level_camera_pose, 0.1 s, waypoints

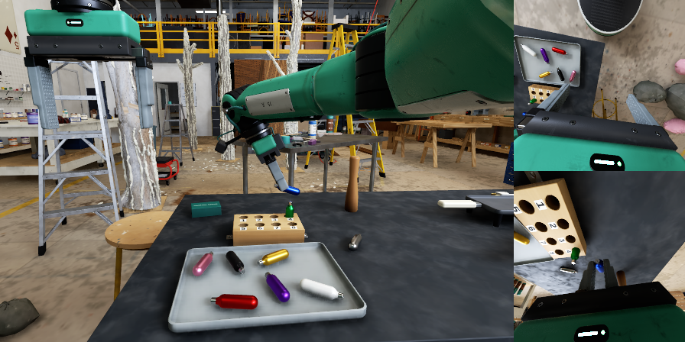R 59 178 641, 44 90 -2, -7 6 100, 16. L -203 14 362, 0 100 0, -100 0 -5, 110. Camera 274, 0 22 97, 100 0 0
R515545410544590498493506600016 L449503341500600500400500495110

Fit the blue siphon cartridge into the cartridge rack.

R509545403478596485478510597000 L449504341
